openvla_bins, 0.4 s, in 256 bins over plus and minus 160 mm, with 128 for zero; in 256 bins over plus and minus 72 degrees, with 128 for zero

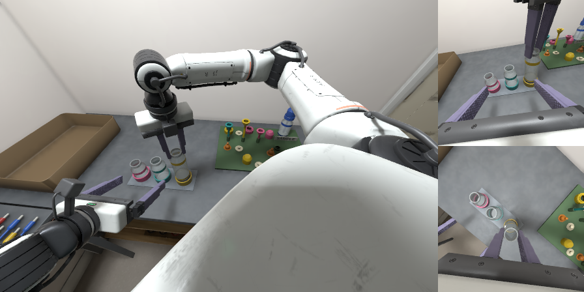R -142 19 480, -6 61 79, 89 -32 32, 37. L -240 112 443, 10 -18 98, 99 8 -8, 128. Base. Head -47 45. Camera 527, 0 -70 -71

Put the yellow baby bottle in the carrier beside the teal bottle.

129 137 137 128 128 128 64 128 128 128 128 128 128 255 128 128 128 128 128
